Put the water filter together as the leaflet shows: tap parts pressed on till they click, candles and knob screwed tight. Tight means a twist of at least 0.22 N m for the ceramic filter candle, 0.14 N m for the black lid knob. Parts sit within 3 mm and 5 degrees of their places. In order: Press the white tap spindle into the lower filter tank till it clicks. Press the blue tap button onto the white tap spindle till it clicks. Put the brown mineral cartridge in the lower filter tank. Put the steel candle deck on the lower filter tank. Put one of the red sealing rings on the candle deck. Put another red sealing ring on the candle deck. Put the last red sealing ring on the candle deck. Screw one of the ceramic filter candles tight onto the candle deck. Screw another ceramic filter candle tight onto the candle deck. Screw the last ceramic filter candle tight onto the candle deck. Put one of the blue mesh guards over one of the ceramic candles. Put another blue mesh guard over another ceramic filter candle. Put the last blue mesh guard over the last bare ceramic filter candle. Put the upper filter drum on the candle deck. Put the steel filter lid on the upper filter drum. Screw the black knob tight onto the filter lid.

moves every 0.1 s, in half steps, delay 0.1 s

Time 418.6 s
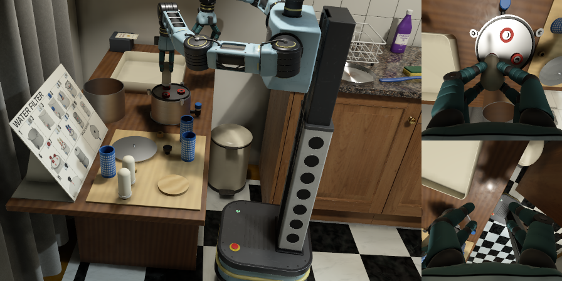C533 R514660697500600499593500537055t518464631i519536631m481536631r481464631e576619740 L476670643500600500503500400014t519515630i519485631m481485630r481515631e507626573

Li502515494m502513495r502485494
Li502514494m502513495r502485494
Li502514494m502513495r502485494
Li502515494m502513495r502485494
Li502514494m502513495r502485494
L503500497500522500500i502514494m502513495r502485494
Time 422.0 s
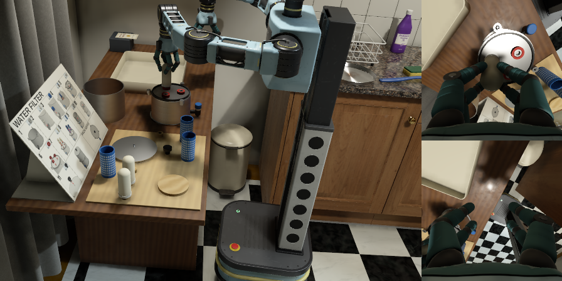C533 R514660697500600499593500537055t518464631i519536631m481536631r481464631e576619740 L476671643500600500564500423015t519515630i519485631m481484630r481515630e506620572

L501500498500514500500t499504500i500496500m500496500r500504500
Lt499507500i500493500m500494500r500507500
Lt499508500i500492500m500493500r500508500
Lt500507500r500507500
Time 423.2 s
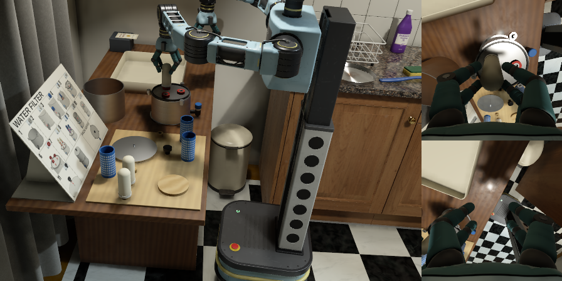C533 R514660697500600499593500537055t518464631i519536631m481536631r481464631e576619740 L476671643500600500599500484033t518524630i519476631m481476630r481524631e506620572

L503500497502346501500
L503500497502346501500
L503498497500346500500
L503498497500346500500
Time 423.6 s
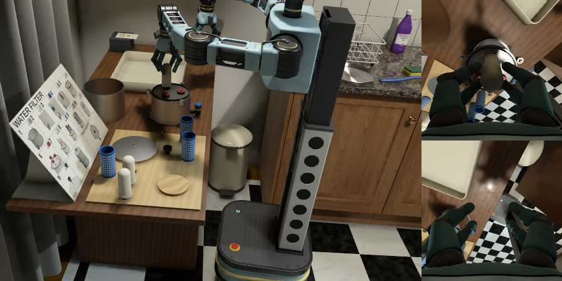C533 R514660697500600499593500537055t518464631i519536631m481536631r481464631e576619740 L476671643500600500582500557033t518524631i519476631m481476631r481524631e506621572

L501498498500346500500
L501498498500346500500
L503498497500346500500
L503500497500346500500e502510504
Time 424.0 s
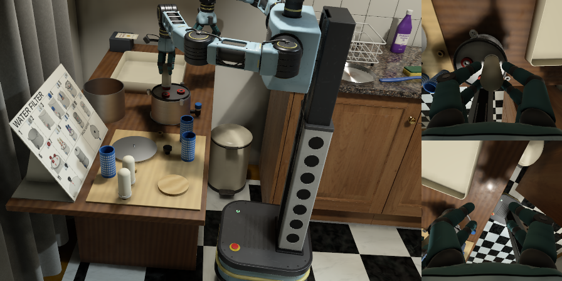C533 R514660697500600499593500537055t518464631i519536631m481536631r481464631e576619740 L476671643500600500497500600033t518524631i519476631m481476631r481524631e506621572

L503500497500346500500
L503498497500346500500
L503498497500346500500
L503498497500346500500
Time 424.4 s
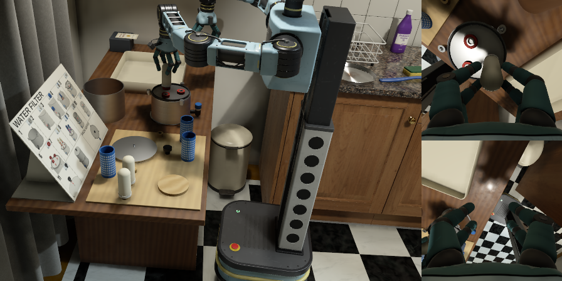C533 R514660697500600499593500537055t518464631i519536631m481536631r481464631e576619740 L476671643500600500428500570033t518524631i519476631m481476631r481524631e506622572

L501498498500346500500
L501498498500346500500
L501498498500346500500
L503500497500368500500t500494500i500504501m500506500r500496501
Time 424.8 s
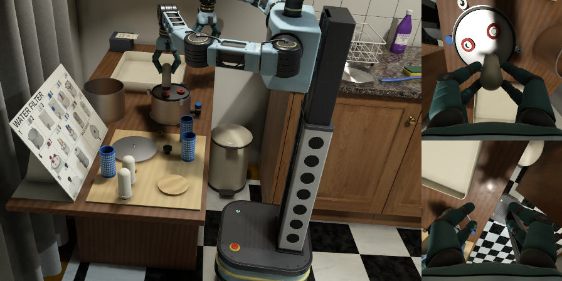C533 R514660697500600499593500537055t518464631i519536631m481536631r481464631e576619740 L476671643500600500402500479033t518524631i519476631m481476631r481524631e506623573

L503500497500414500500i500504501
Lt500494500i500505500m500506500r500496500
Lt500494500i500506500m500506500r500495500
Lt500494500i500506500m500501500r500494500
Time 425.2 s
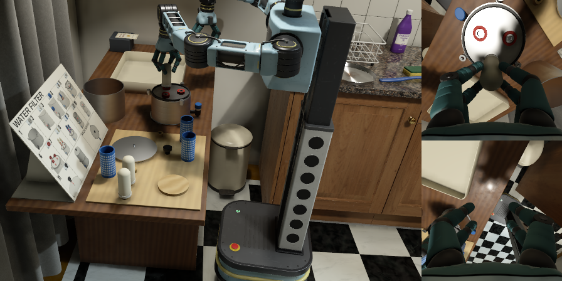C533 R514660697500600499593500537055t518464631i519536631m481536631r481464631e576619740 L476671643500600500423500436024t518519631i519479632m481481632r481521631e507624573

Lt500500499i500506500
Li500500499r500494500
Lt500494498i500507497m500509497r500495498
Lt500489497i500513495m500515495r500489495
Li500514495m500515495r500489495
hold
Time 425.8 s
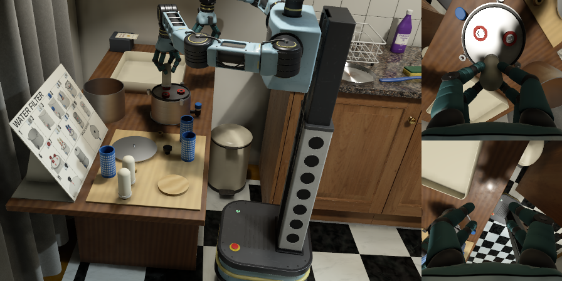C533 R514660697500600499593500537055t518464631i519536631m481536631r481464631e576619740 L476671643500600500424500435017t518515631i519482631m481483631r481515631e507624573

hold
hold
hold
L504496495
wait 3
L503498497502546501500
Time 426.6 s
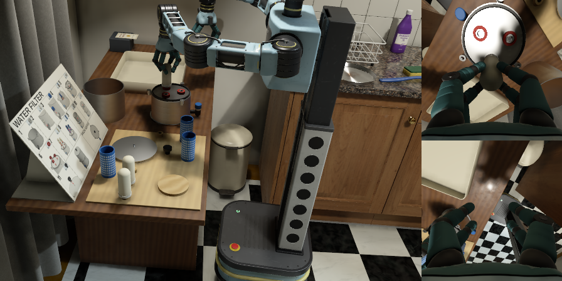C533 R514660697500600499593500537055t518464631i519536631m481536631r481464631e576619740 L476671643500600500423500436016t519515631i519483631m481484631r481515631e506624572

L503498497502594501500
L501498496500630500500
L501498496500644500500t500491497i500515495m500514495r500488495
L503498497500648500500t500490497i500516494m500515494r500486495
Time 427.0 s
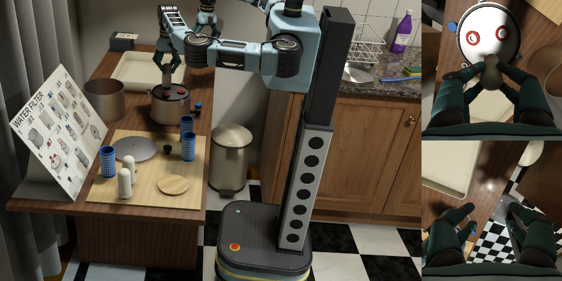C533 R514660697500600499593500537055t518464631i519536631m481536631r481464631e576619740 L476671643500600500404500471016t519515631i519483631m481484631r481515631e506623572

L503498497500648500500t499489496i500518493m500517493r500485494
L501498496500648500500
L501496496500648500500
L501496496502648501500
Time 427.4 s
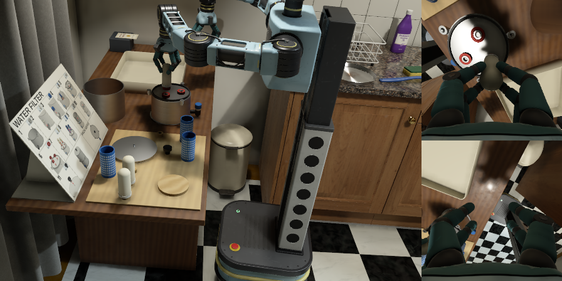C533 R514660697500600499593500537055t518464631i519536631m481536631r481464631e576619740 L476671643500600500414500552015t519514631i519483631m481484631r481515631e506622572

L501498496502648501500
L501498496502648501500
L501498496502648501500
L501498496500648500500
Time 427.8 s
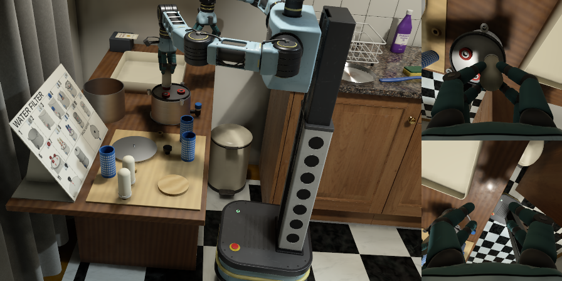C533 R514660697500600499593500537055t518464631i519536631m481536631r481464631e576619740 L476671643500600500482500598015t519515631i519484631m481485631r481515631e506621572

L501498496500648500500
L501498496500648500500
L501498496502650501500
L501498496502650501500
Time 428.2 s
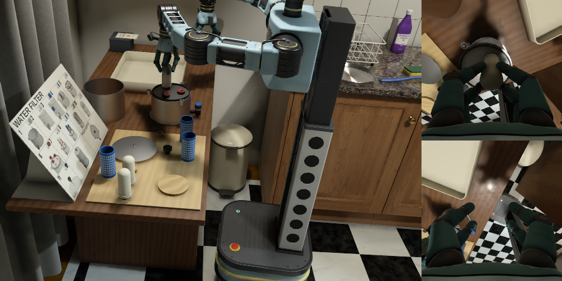C533 R514660697500600499593500537055t518464631i519536631m481536631r481464631e576619740 L476672643500600500561500579015t519515631i519484631m481485631r481515631e506621572

L501498496502648501500
L501498496500648500500
L501498496499648502500
L501498496499648502500
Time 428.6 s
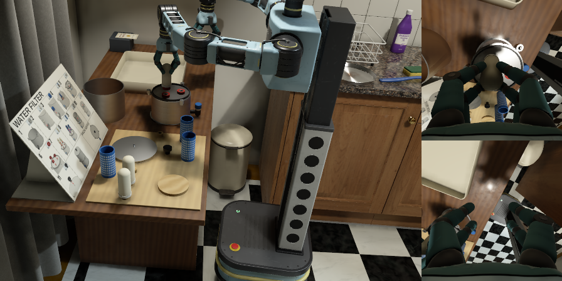C533 R514660697500600499593500537055t518464631i519536631m481536631r481464631e576619740 L476672643500600501599500516015t519515631i519484631m481485631r481515631e506620571

L503498497500640500500t499492497i501513495m501512495r501489495
L503496497500602500500t500497500i500504499m500504499r500496499
Lt500501500i500499500m500499500r500501500
L501496498500522500500t500503500i500497500m500497500r500503500
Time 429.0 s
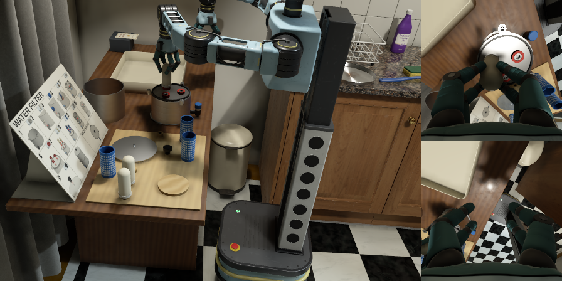C533 R514660697500600499593500537055t518464631i519536631m481536631r481464631e576619740 L476672642500600500575500434016t519515631i519483631m481484631r481515631e506620572

Lt500505500i500496500m500495500r500505500
L503498497t499509500i500492500m500492500r500509500
Lt499509499i500493499m500492499r500509499
Lt499505500i500497500m500496500r500505500
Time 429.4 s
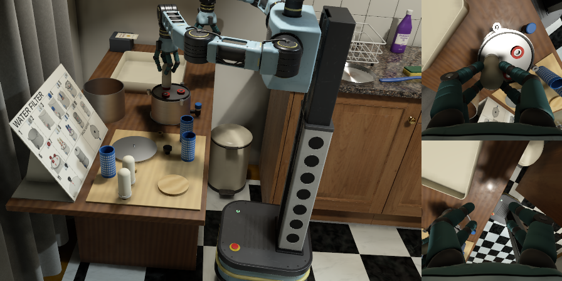C533 R514660697500600499593500537055t518464631i519536631m481536631r481464631e576619740 L476671643500600500568500427026t519520631i519478632m481480632r481520631e506620572

Lt500501500r500501500
Lt500499500i500501500
L501498498500492500500i500501500
L501498498500452500500t500499500e500508503
Re498498499 L501498498500404500500
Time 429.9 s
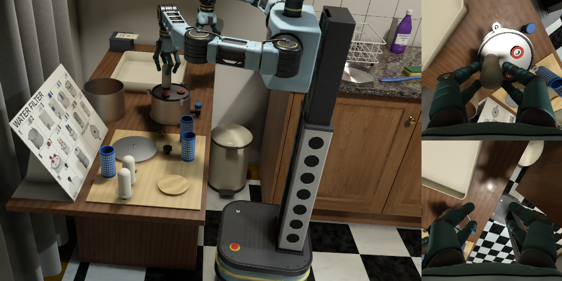C533 R514660697500600499593500537055t518464631i519536631m481536631r481464631e576619740 L476671642500600500569500427034t518525631i519475631m481475631r481525631e506620572

L503500497500368500500
L503498497500352500500
L503500497502348501500
L503498497502346501500e500510500
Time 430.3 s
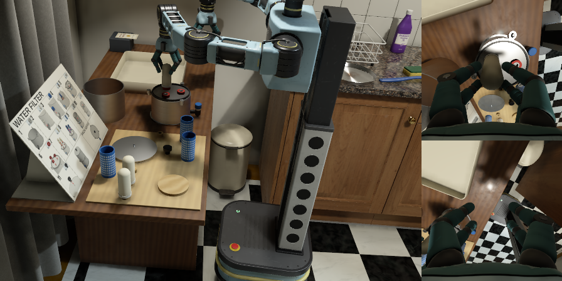C533 R514660697500600499593500537055t518464631i519536631m481536631r481464631e576619740 L476671643500600500598500482032t518524631i519476631m481475631r481524631e506620572

L503498497500346500500
L503498497500346500500
L503500497500346500500
L501500498500346500500
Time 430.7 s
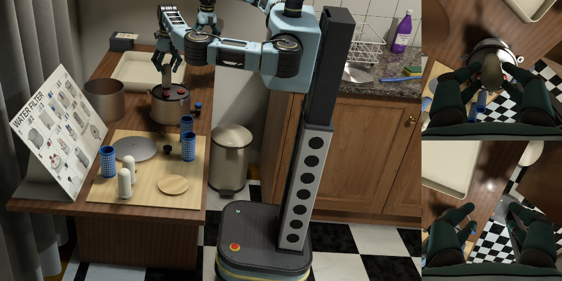C533 R514660697500600499593500537055t518464631i519536631m481536631r481464631e576619740 L476671642500600500577500564032t518524631i519476631m481475631r481524631e506621572

L503498497500346500500
L503498497500346500500
L503498497500346500500
L501500498500346500500
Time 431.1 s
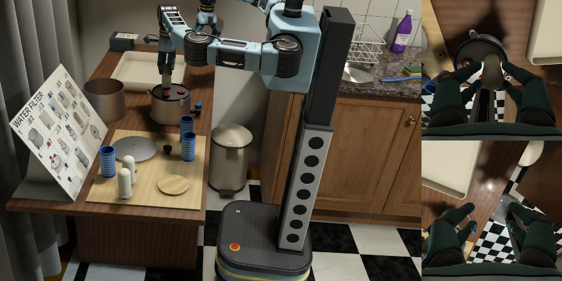C533 R514660697500600499593500537055t518464631i519536631m481536631r481464631e576619740 L476671642500600500500500600032t518524631i519476631m481475631r481524631e506622572

L501498498500346500500
L503498497500346500500
L503498497500346500500
L503500497500346500500
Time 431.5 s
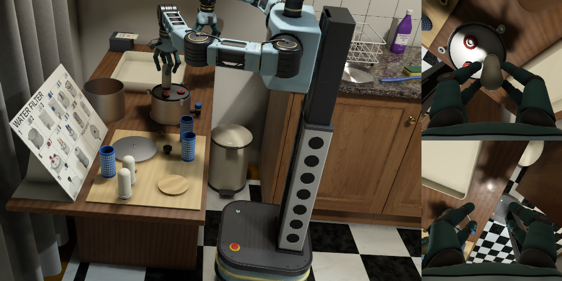C533 R514660697500600499593500537055t518464631i519536631m481536631r481464631e576619740 L476671643500600500423500563032t518524631i519476631m481475631r481524631e506622572

L503500497500346500500e502514507
L503500497500346500500
L503500497501346498500
L501498498500354500500t500495500i500505500m500506500r500495500
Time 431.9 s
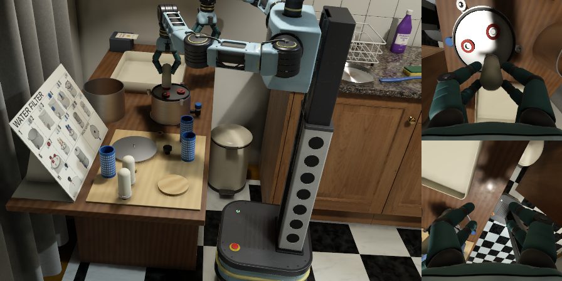C533 R514660697500600499593500537055t518464631i519536631m481536631r481464631e576619740 L476671642500600500402500481032t518524631i519476631m481475631r481524631e506624572

L503498497500396500500
L503498497500442500500t500495500i500505500m500506500
Lt500495500i500505500m500506500r500495500
Lt500495500i500505500m500501499r500495500
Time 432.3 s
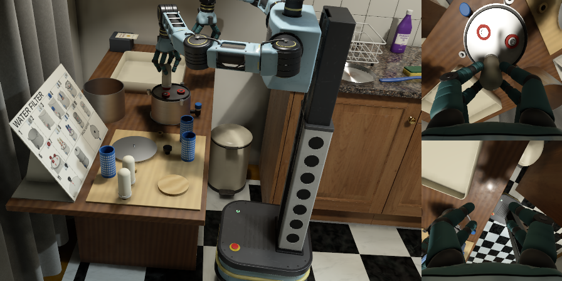C533 R514660697500600499593500537055t518464631i519536631m481536631r481464631e576619740 L476671642500600500434500425023t518519631i519480631m481480632r481520631e507625572

Lt500495500i500505500m500501499
Lt500499500i500502500m500503499r500499500
Lt500496498i500508497m500511497r500494498
Lt500493497i500514495m500516495r500489496
Li500513495
Lr500489496
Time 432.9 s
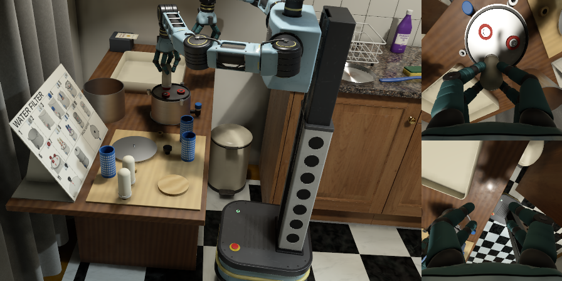C533 R514660697500600499593500537055t518464631i519536631m481536631r481464631e576619740 L476671643500600500436500423015t519515631i519484631m481483631r481516631e507625572

hold
Lt500493497i500513495r500488495
L503498497500526500500t500491496i500515494m500516494r500485494
L503498497500570500500i500516493m500517493
L503498497500612500500
L503498497500636500500r500485494
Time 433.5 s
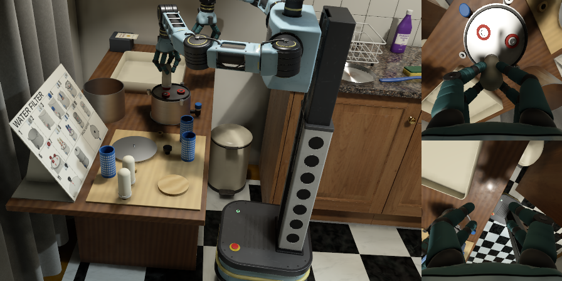C533 R514660697500600499593500537055t518464631i519536631m481536631r481464631e576619740 L476672642500600500426500432014t519514630i519484631m481484631r481516631e506625572

L503498497500646500500
L503498497500648500500
L503498497502648501500
L503498497502648501500
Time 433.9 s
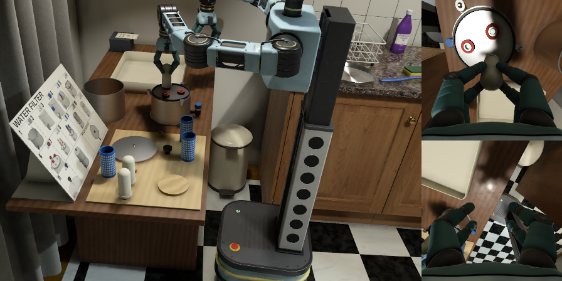C533 R514660697500600499593500537055t518464631i519536631m481536631r481464631e576619740 L476672643500600500400500505014t519514630i519485631m481484631r481516631e506623572

L503498497502648501500
L503498497499648502500
L503498497499648502500
L503498497499650502500
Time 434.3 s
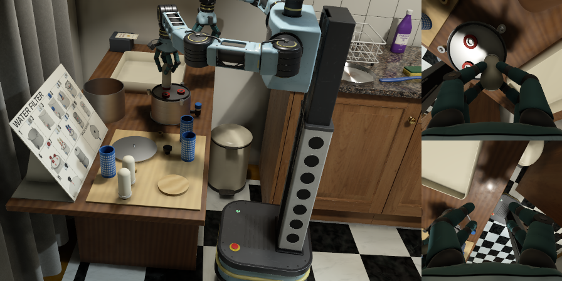C533 R514660697500600499593500537055t518464631i519536631m481536631r481464631e576619740 L476672643500600500437500578014t519514630i519485631m481484631r481516631e506622572

L503498497500650500500
L501498496502648501500
L501498496502648501500
L501498496502648501500
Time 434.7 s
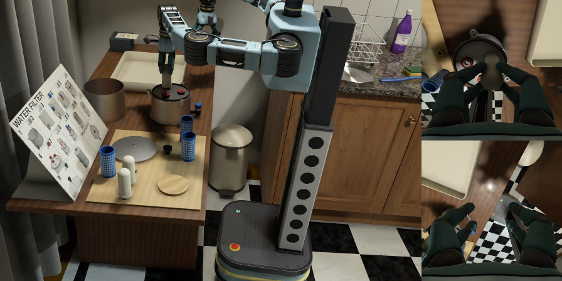C533 R514660697500600499593500537055t518464631i519536631m481536631r481464631e576619740 L476672643500600500517500598014t519514630i519485631m481484631r481516631e506621572

L501498496500648500500m500515494r500484493
L501498496500648500500
L501498496500648500500
L501498496500648500500
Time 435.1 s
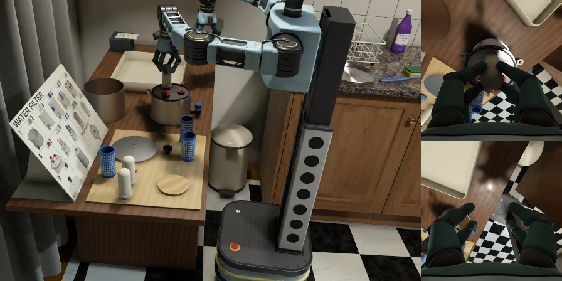C533 R514660697500600499593500537055t518464631i519536631m481536631r481464631e576619740 L476672643500600500585500553014t519515630i519485631m481484631r481516631e506621572

L501498496500648500500
L501498496500648500500
L501498496502624501500t500496498i500508497m500508497r500492497
L501498496502578501500t500501500i500501500m500501500r500501500
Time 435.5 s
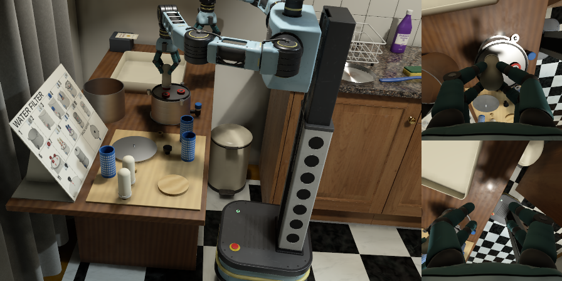C533 R514660697500600499593500537055t518464631i519536631m481536631r481464631e576619740 L476672643500600500596500471014t519514630i519485631m481484631r481516630e506620572

L501498496500536500500t500502500i500498500m500498500r500502500
L501498496500512500500t500504500i500496500m500496500r500504500
Lt500507500i500493500m500493500r500506500
Lt499508501i500492500m500492500r500506500
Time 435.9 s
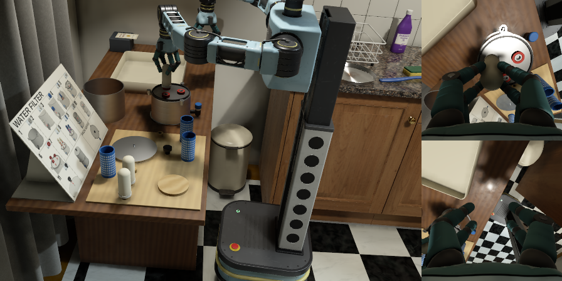C533 R514660697500600499593500537055t518464631i519536631m481536631r481464631e576619740 L476672643500600500580500440019t519517630i519482631m481482631r481519631e506620572

Li500494500m500495500r500503500
Lt499502501i500498500
L504498498500474500500
L503498497500426500500
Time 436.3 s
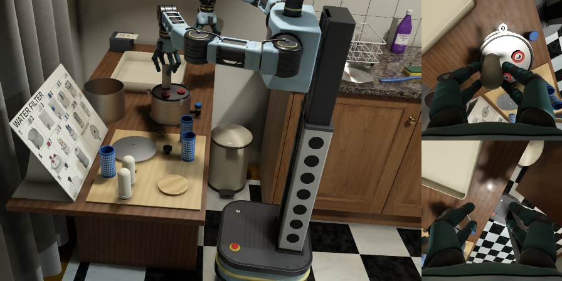C533 R514660697500600499593500537055t518464631i519536631m481536631r481464631e576619740 L476672642500600500580500440033t519524631i519475631m481476631r481524631e506620572

L503498497500384500500e500506506
L503498497500358500500
L503498497500350500500
L503498497500346500500
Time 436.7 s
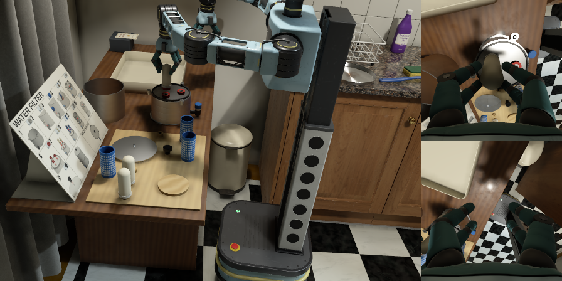C533 R514660697500600499593500537055t518464631i519536631m481536631r481464631e576619740 L476672642500600500598500478032t518524631i519476631m481476631r481524631e506621572

L503500497500346500500
L503500497500346500500
L503500497500346500500
L503498497500346500500
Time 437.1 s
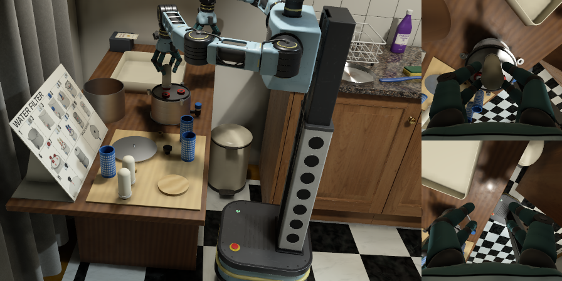C533 R514660697500600499593500537055t518464631i519536631m481536631r481464631e576619740 L476672642500600500572500569032t518524631i519476631m481476631r481524631e506621572

L501498498500346500500e503512503
L501498498500346500500
L501500498500346500500
L503500497500346500500
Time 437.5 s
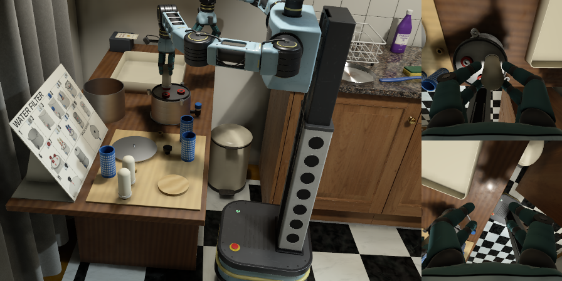C533 R514660697500600499593500537055t518464631i519536631m481536631r481464631e576618740 L476672642500600500493500600032t518524631i519476631m481476631r481524631e506622572

L503500497500346500500
L503498497500346500500
L503498497500346500500
L503498497500346500500
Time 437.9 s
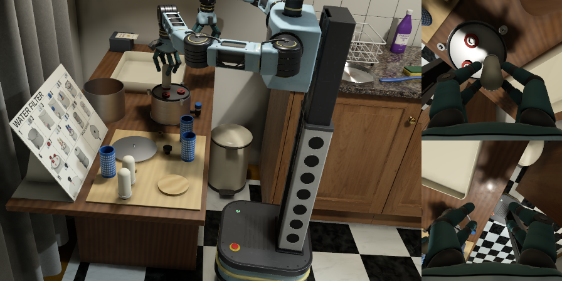C533 R514660697500600499593500537055t518464631i519536631m481536631r481464631e576618740 L476672642500600500419500558032t518524631i519476631m481476631r481524631e506623572

L503498497500346500500
L503500497500346500500
L501500498500346500500
L503500500501348498500
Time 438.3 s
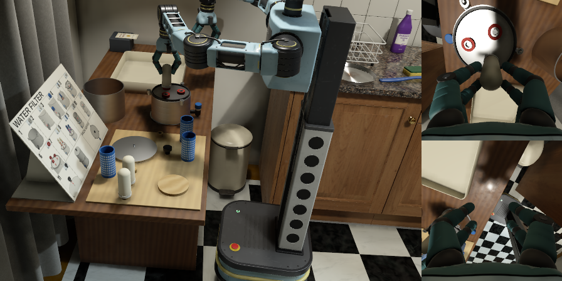C533 R514660697500600499593500537055t518464631i519536631m481536631r481464631e576618740 L476672642500600500403500474032t518524631i519476631m481476631r481524631e506624572

L503498500501374498500t500494500i500505500m500505500r500496500
L503498497500420500500
L503498497500462500500t500494500i500505500r500496500
Lt500494500i500505500m500505500r500496500
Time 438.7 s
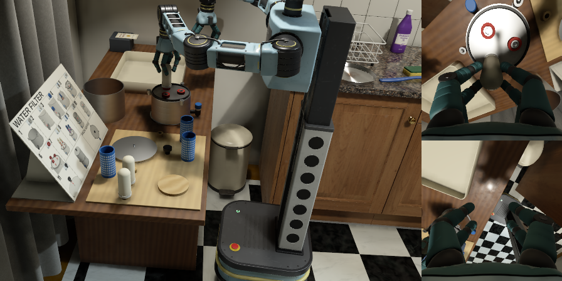C533 R514660697500600499593500537055t518464631i519536631m481536631r481464631e576618740 L476672643500600500442500419028t518521631i519478631m481477631r481522631e507625572

Lt500494500i500505500m500505500r500496500
Lt500499499i500505500r500496500
Lt500500499i500500499m500499500r500496500
Li500499499r500499500
Lt500493499i500507498m500507498r500495499
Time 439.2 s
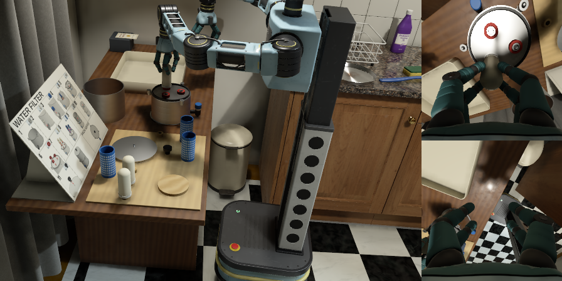C533 R514660697500600499593500537055t518464631i519536631m481536631r481464631e576618740 L476672643500600500450500413020t518518631i519482631m481481631r481517631e507625572

Lt500489497i500514496m500514495r500490496
Lt500487495i500519493m500519493r500485494
Lm500517493
L503498497500508500500
L503498497500546500500i500516494
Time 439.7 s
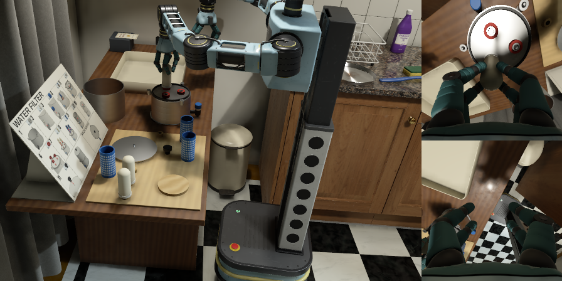C533 R514660697500600499593500537055t518464631i519536631m481536631r481464631e576618740 L476672643500600500450500413015t519515631i519484631m481484631r481515630e507625572

L503498497500592500500t500489496
L503498497500626500500t500492497i500511496m500510496r500491496
L503498497500642500500t500491497i500513495m500512496r500489496
L503498497500646500500t499490497i500515495m500514495r500488495
